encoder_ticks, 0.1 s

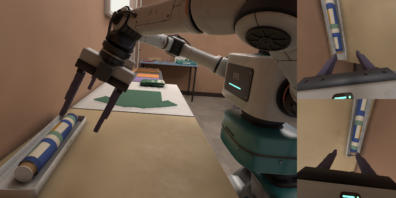R joints 110 25 -94 81 87 -81 -38, 616 -112 161, 43 3 -90, 90 7 44, 80. L joints 125 33 -115 91 97 -72 -31, 592 186 161, 43 3 -90, -90 -7 -43, 80. Torso joints 212. Base. Camera 421 669 353, 1 -97 -26, -100 -3 6
3297,2337,974,2971,3036,1130,1618,80,3475,2428,736,3084,3153,1233,1695,80,212,0,0,2048

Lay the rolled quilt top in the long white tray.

done
